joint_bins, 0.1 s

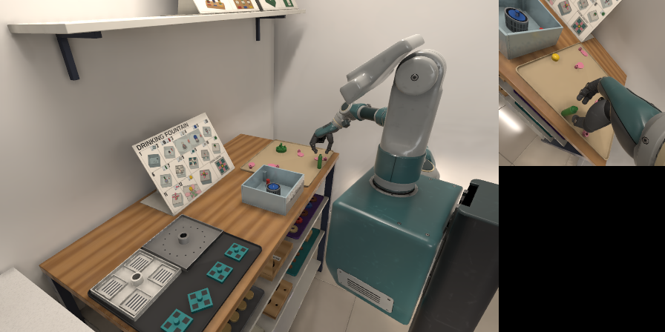R joints 105 75 -119 50 136 -62 -66, 522 -597 977, 0 0 -100, 89 46 0, 32, tips 15 23 124, 24 70 125, 6 70 126, -10 40 66, -21 39 60. Torso joints 702. Base. Camera -65 493 1565, 61 -63 -48, -73 -68 -3

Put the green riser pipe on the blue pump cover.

126 128 128 128 129 129 127 85 128 128 128 128 128 128 128 128 128 128 128 128 128 128 128 128 128 128 128
